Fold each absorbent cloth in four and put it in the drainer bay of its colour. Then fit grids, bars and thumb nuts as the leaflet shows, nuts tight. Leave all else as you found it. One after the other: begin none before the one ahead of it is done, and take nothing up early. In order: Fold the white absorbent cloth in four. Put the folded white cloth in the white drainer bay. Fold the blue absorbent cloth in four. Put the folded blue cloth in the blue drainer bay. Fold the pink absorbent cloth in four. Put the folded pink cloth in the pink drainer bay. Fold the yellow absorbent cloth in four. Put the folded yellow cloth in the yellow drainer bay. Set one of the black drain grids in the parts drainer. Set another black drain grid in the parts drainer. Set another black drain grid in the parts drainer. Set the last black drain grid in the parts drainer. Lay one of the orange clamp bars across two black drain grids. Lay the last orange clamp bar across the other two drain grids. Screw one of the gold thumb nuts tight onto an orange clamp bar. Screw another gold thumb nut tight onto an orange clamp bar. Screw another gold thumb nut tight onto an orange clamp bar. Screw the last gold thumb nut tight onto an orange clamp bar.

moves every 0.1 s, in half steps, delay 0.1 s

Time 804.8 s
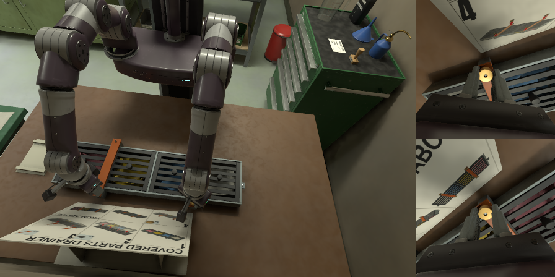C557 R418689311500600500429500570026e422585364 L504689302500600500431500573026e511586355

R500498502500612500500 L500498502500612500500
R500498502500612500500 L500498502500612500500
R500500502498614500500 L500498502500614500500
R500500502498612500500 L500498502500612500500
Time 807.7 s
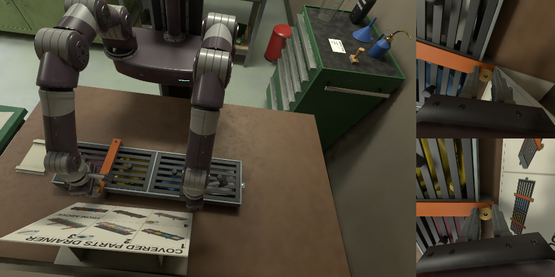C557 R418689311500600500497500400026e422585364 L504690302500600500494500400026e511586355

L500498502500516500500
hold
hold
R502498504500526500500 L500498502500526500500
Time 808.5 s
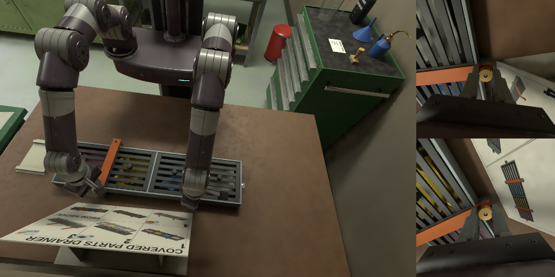C557 R418689311500600500452500412027e422585364 L504690302500600500448500414028e511586355

R500498504498566498500 L500498502500566500500
R500498504498566500500 L500498504500564500500
R500498502500566500500 L500498504500566500500
R502498502500566500500 L500498502500568500500
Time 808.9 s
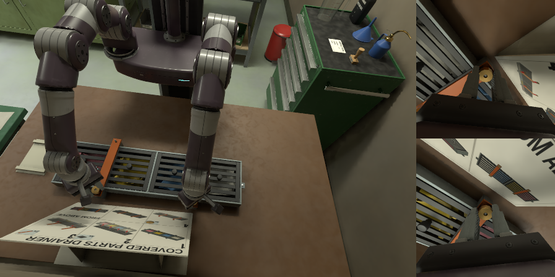C557 R418689312500600500417500444028e422585364 L504690302500600500415500447027e511586355

R502498502500562500500 L500498502500562500500
R500498502500538500500 L500498502498538500500
R500498502500514500500
L500498502500502502500
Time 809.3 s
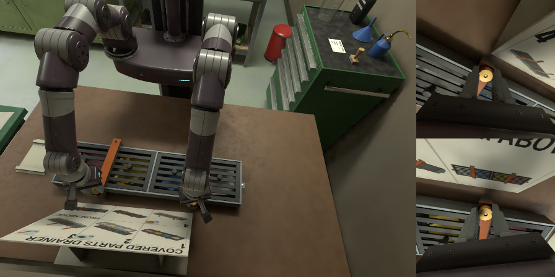C557 R418689311500600500403500476027e422585364 L504690302500600500402500480027e511586355

hold
L500498504500500500500
hold
hold
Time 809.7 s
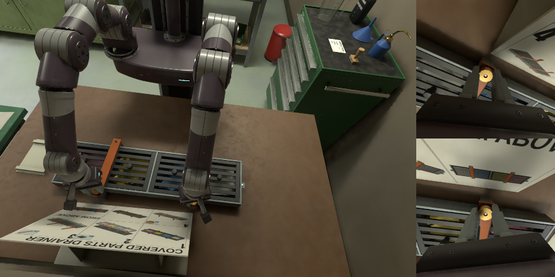C557 R418689311500600500403500477026e422585364 L504690302500600500402500480026e511586355

hold
hold
R500498502500500500514 L500498504500500500514
R500498502500500500511 L500498504500500500511
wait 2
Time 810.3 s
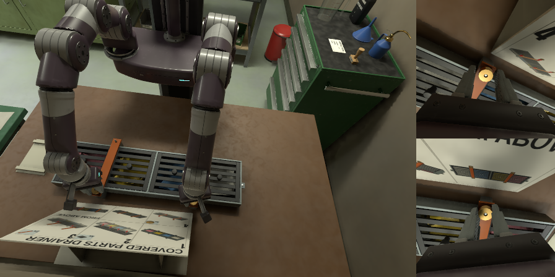C557 R418689311500600501403500477026e422585364 L504690302500600500402500480037e511586355

hold
hold
R500498504498494500500 L500498502500492500500
R500498504498456500500 L500498502500456500500
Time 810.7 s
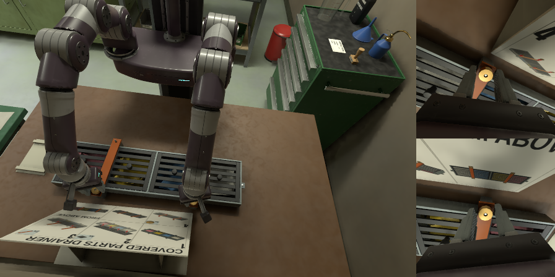C557 R418689311500600500403500476037e422585364 L504690302500600500402500480037e511586355

R500498502500414500500 L500498502500416500500
R500498502500392502500 L500498502500392500500
R500498502500390502500 L500498502500388500500
R502498502500390500500 L500498502500390500500
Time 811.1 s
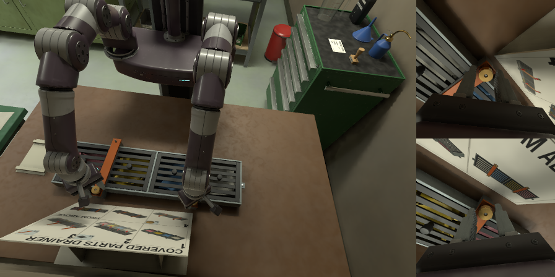C557 R418689311500600500433500425037e422585364 L504690302500600500431500428037e511586355

R500498502502388500500 L500498502500388500500
R500498502500390500500 L500498502500390500500
R500498502500388500500 L500498502500388500500
R500498502500388502500 L500498502500388500500
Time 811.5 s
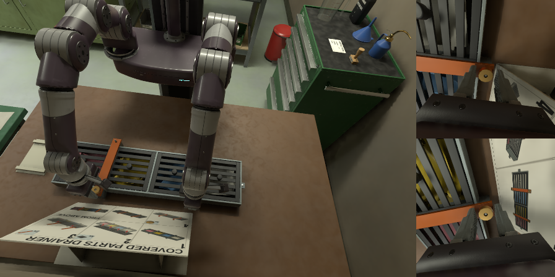C557 R418689311500600500508500400037e422585364 L504690302500600500504500400037e511586355

R500498502500390502500 L500498502500390500500
R500498502500390500500 L500498502500390500500
R500498502500388500500 L500498502500388500500
R500498504500390502500 L500498502500390500500
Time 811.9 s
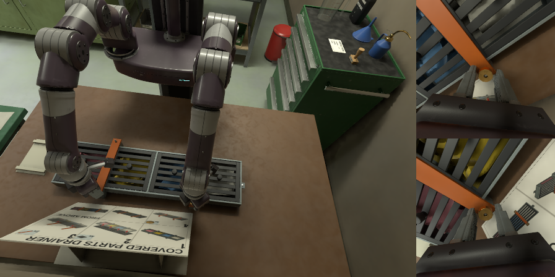C557 R418689311500600500578500437037e422585364 L504690302500600499575500434037e511586355

R500498504500390502500 L502498504500390500500
R500498502502388502500 L502498504500390500500
R500498502502390500500 L500498502500390500500
R500498502500390500500 L500498502500390502500
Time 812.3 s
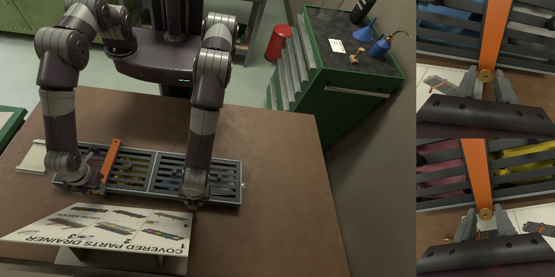C557 R418689311500600500599500512037e422585364 L504690302501600500600499508037e510586355

R500498502500388500500 L500498502500388502500
R500498502500390502500 L500496502500390500500
R500496502500390502500 L500496502500390500500
R500496502500390500500 L500498502500390500500
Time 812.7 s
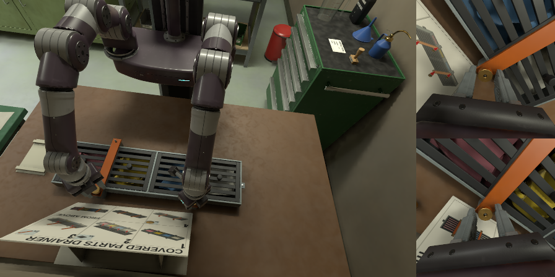C557 R418689311500600500560500580037e422585364 L504689302500600500563500578037e511586355

R500498502500390500500 L500498502500390500500
R500498502500390500500 L500498502500390500500
R500498502500390502500 L500498502500390500500
R500498502500390502500 L500498502500390500500
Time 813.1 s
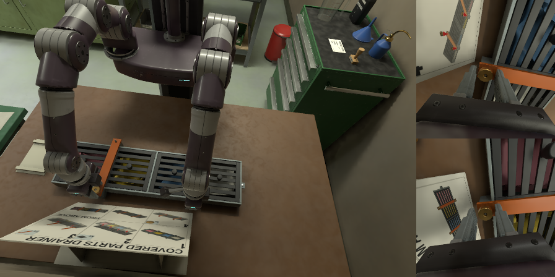C557 R418689311500600500484500599037e422585364 L504689302500600501488499599037e511586355

R500498502500396500500 L500498502500396500500
R500498502500434500500 L500498502500434498500
L500498502500474498500
hold
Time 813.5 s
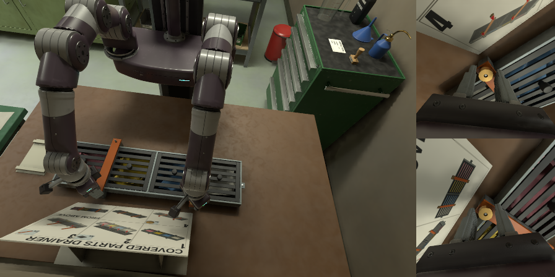C557 R418689311500600500431500573037e422585364 L504689302500600501434500575037e511586355

R500498502498500500481 L500498504498500500481
hold
hold
hold
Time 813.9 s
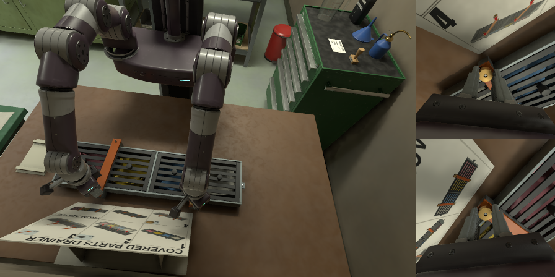C557 R418689311500600500431500572026e422585364 L504689302500600500434500575026e511586355

R500498504500500500490 L500498502500502500490
hold
hold
L500498502500500500500
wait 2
R500498504500528500500 L500498502500526500500
R500498504500556498500 L500498502500554500500
R500498502500568498500 L500498502500570500500
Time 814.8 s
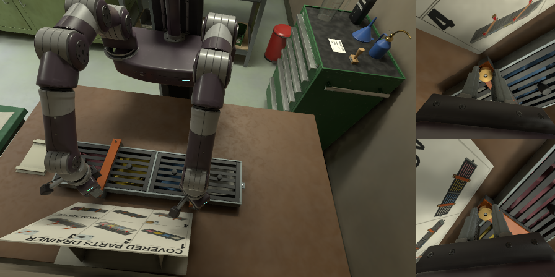C557 R418689312500600500441500580027e422585364 L504689302500600500443500582027e511586355

R498498502500568500500 L500498502500568500500
R500498502500568500500 L500498502500568500500
R500498502500568500500 L500498504500568500500
R500498502500568500500 L500498504500568500500
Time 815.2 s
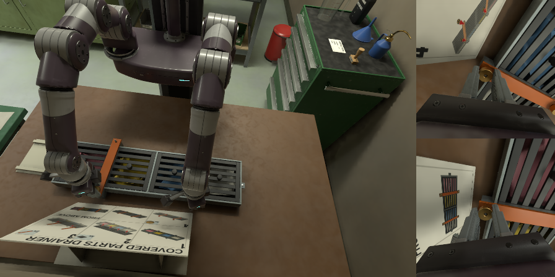C557 R418689311500600500485500599027e422585364 L504689302501600500489500599027e511586355

R500498502500570500500 L500498502500568500500
R500498504500568498500 L500498502500568500500
R500498504498564498500 L500498502500564500500
R500498504500540500500 L500498502500540500500
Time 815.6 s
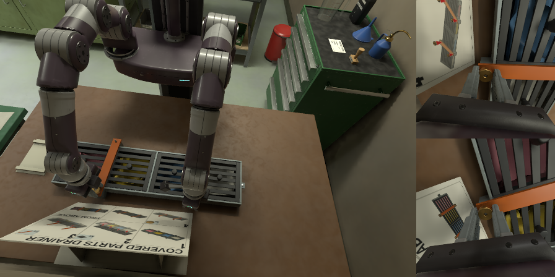C557 R418689311500600500533500594027e422585364 L504689302501600500537500593027e511586355

hold
R500498504500504500500
L502498502500502500500
hold
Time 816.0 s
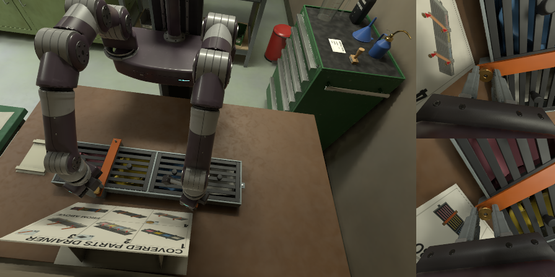C557 R418689311500600500545500590027e422585364 L504689302501600500547500588027e511586355

hold
R500498504500520500500 L502498502500520500500
R500498504500538500500 L502498502500540500500
R500498504500548500500 L500498502500548500500
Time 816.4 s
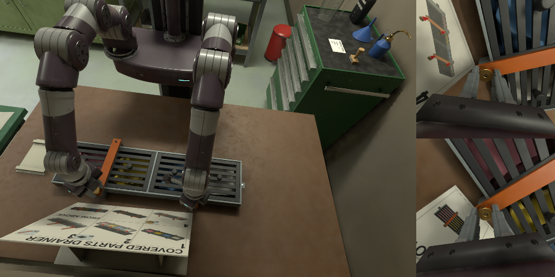C557 R418689311500600500556500583027e422585364 L504689302500600500559500581028e511586355

R500498502500548500500 L500498504500548500500
R500498502500548500500 L500498504500548500500
R502498502500548500500 L500498504500548500500
R502498502500548500500 L500498504500548500500
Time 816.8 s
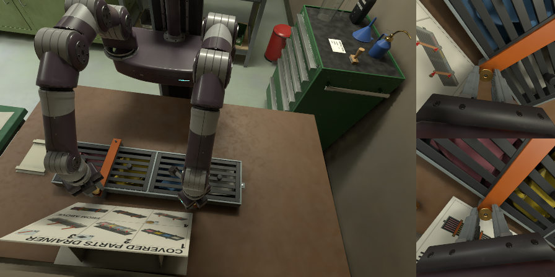C557 R418689311500600500581500559027e422585364 L504689302500600500583500556027e511586355

R500498502500550500500 L500498502500550500500
R500498504498550498500 L500498502500550500500
R500498502498546498500 L500498502500546500500
R500498502500530500500 L500498502500530500500
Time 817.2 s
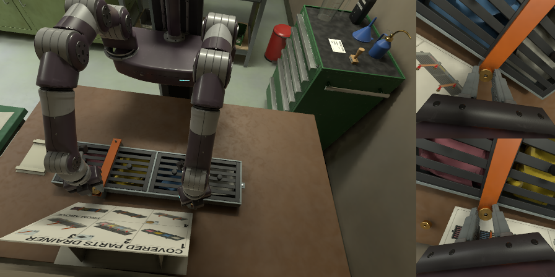C557 R418689311500600500596500528027e422585364 L504689302500600500597500524027e511586355

hold
hold
hold
R500498502500514500500 L500498502500514500500
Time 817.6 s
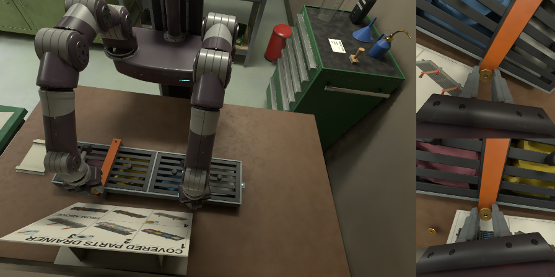C557 R418689311500600500597500523026e422585364 L504689302500600500598500519026e511586355

R500498502500530500500 L500498502500530500500
R500498502500540500500 L500498502500540500500
R500498502498538500500 L500498504500538500500
R500498502498524500500 L500498504500524500500
